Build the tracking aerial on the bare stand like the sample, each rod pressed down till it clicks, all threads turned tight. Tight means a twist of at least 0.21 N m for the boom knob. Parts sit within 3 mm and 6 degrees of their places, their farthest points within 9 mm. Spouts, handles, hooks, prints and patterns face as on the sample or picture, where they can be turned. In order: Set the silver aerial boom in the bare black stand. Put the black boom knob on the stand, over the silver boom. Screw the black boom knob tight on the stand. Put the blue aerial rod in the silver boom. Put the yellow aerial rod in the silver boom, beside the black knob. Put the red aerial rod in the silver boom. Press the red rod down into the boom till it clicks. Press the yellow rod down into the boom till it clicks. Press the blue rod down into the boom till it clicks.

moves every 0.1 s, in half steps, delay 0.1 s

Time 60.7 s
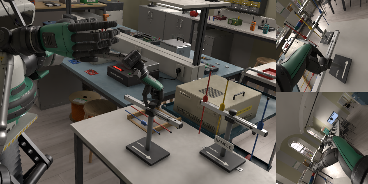C525 R478531415587484547546490412096t515488623i521606624m504606625r487607622l472604602e417617375 L522637529500600500400500494015t517475624i515434625m507456569r490458562l479460556e443605592

Li503517495
Lt496483496i504517495
Li505517494
Lt496481496i505518494
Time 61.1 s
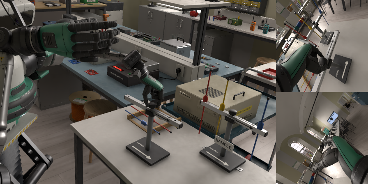C525 R478531415587484547546490412096t515488623i521606624m504606625r487607622l472604602e417617375 L522637528500600500400500494014t512475624i518435625m507456569r490458562l479460556e443605592

Lt497480496i504518494
Lt499479497i502518495
Lt502479497i500518495
Lt504480497i497518495
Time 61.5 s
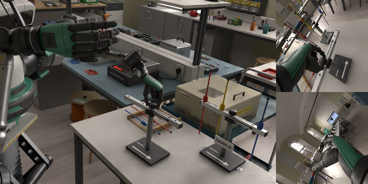C525 R478531415587484547546490412096t515488623i521606624m504606625r487607622l472604602e417617375 L522637528500600500400500494008t502471624i528439625m507456569r490458562l479460556e443605592

Lt497497500i504502500
Lt495501500i504498500
Lt497502500i504496500
Lt502505500i498493500
